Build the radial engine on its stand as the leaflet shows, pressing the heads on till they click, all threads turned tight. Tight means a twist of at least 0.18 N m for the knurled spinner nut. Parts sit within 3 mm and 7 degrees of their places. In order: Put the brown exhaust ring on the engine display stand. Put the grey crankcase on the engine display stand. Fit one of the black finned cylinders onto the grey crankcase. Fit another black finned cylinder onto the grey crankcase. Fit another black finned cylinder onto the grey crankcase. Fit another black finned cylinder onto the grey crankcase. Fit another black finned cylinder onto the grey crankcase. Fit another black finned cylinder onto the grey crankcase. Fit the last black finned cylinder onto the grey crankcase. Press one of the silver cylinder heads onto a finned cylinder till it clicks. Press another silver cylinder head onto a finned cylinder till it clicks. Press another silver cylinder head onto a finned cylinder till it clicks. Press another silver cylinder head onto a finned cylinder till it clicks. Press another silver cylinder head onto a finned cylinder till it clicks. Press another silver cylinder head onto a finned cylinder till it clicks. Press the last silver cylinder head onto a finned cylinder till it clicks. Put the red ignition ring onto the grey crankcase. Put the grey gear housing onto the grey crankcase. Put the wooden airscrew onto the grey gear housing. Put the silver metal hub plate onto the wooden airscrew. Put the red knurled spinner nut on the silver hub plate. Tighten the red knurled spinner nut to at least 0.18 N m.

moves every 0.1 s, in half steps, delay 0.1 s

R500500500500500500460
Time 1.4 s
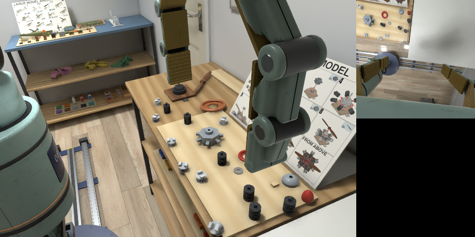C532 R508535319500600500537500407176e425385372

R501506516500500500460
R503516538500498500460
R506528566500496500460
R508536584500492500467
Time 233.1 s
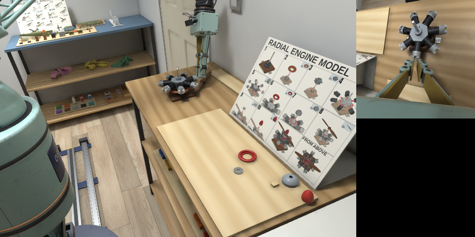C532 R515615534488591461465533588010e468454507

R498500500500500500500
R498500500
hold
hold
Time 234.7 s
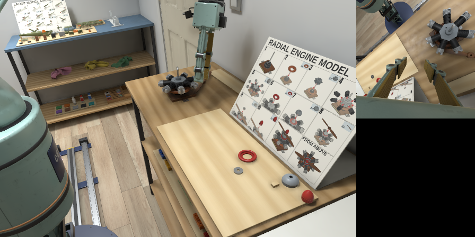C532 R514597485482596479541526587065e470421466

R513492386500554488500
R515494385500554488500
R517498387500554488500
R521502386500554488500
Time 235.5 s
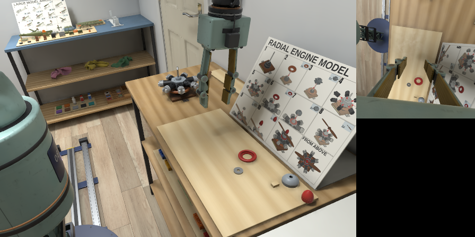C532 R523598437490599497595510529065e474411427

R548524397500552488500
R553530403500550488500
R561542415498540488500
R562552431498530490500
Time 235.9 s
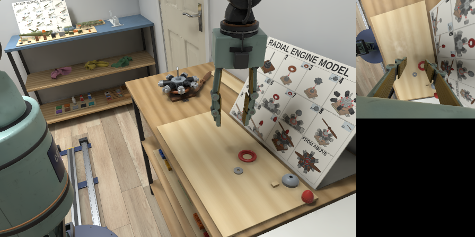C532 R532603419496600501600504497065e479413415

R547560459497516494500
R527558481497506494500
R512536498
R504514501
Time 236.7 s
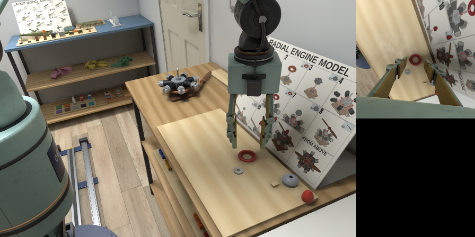C532 R541615411500600500599500486065e490424409

R500530502
R500540502
R500540500
R500532500
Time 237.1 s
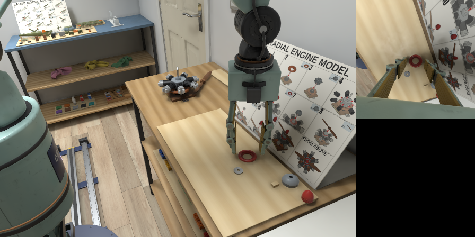C532 R541622411500600500599500486065e495429409

R500522500
hold
R500504500
hold
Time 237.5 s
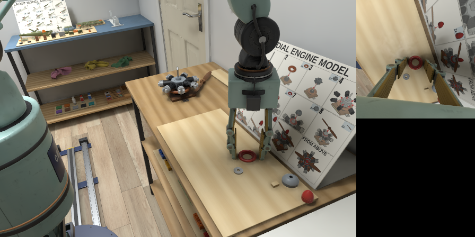C532 R541625411500600500599500486065e497431409

R500500500
R500502500500500500486
hold
hold
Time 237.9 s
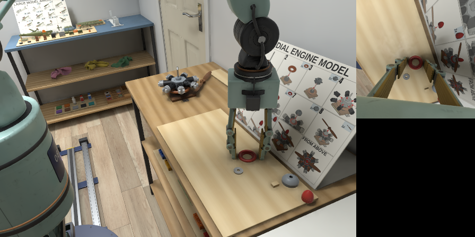C532 R541625411500600500599500486059e497431409

hold
hold
hold
R500476502
R498452509
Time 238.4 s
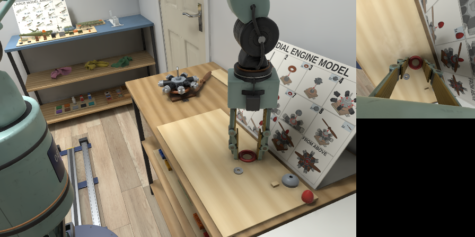C532 R541624411500600500599500486053e496430409

R484438536500498500500
R471444562500496500500
R462454582500494500500
R458460591500492502500
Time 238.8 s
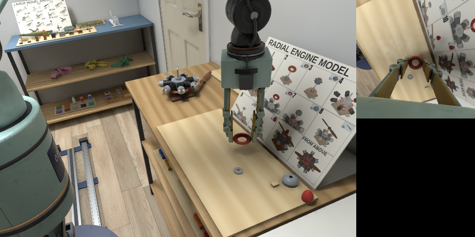C532 R535612422501600500599499488053e486420417

R459468595500490502500
R457470596500490502500
R457470596502490502500
R459472595503490504500
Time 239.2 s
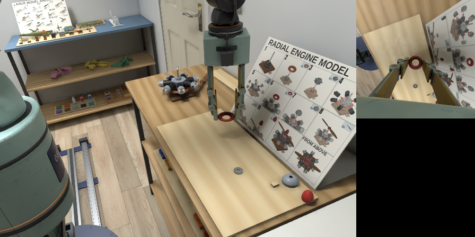C532 R526605442501600499600498495053e477414431

R457472596503490504500
R455474596503490504500
R455476596502490502500
R457476596504490501500
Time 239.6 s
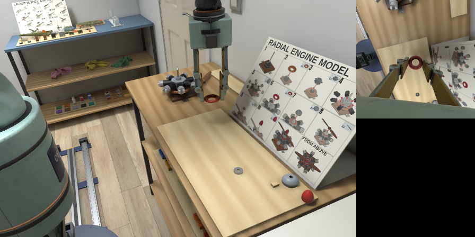C532 R517599463501600498600499502053e467410444

R457476598505490503500
R457476598503490504500
R457476598502490502500
R455476598502490502500
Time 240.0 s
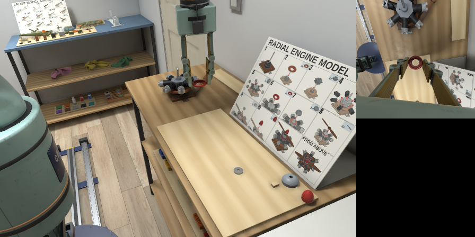C532 R508594483501600498600499510053e457407455

R457478598505490503500
R457482598505490503500
R457482598505490503500
R456484600502492502500
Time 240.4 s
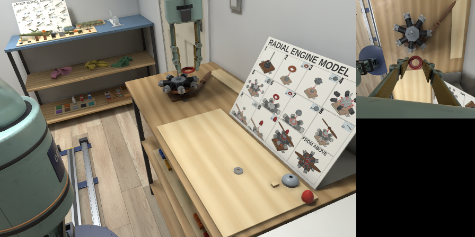C532 R499590503501600499599499517053e448405465

R457492598502494502500
R460502591504494501500
R471522562
R484538534
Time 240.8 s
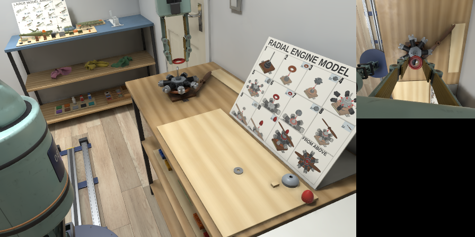C532 R491590521501600499598499521053e443408476

R494530513
hold
R500500498502500502500
hold
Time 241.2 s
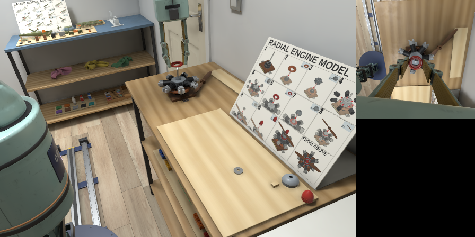C532 R490594523501600500598499521053e445410478

hold
R500508500
R502518502
R502530502
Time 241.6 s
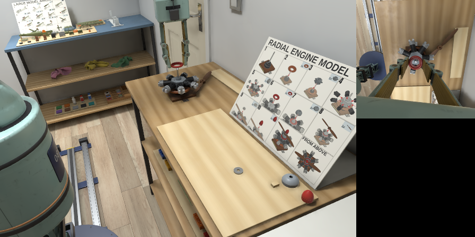C532 R490595523500600500598500521053e445410478

R500534500
R500538500
R500536500
R500530500
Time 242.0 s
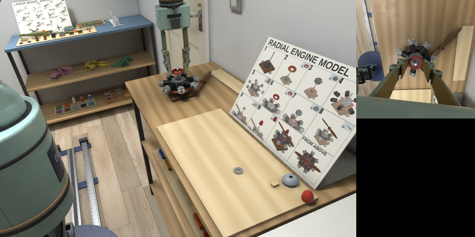C532 R490603523500600500598500521053e450416483

R500522500
R500516500
R500510500
R500506500
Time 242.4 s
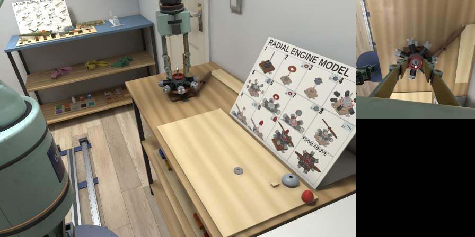C532 R490607523500600500598500521053e451418484

R500506500
R500504500
hold
hold
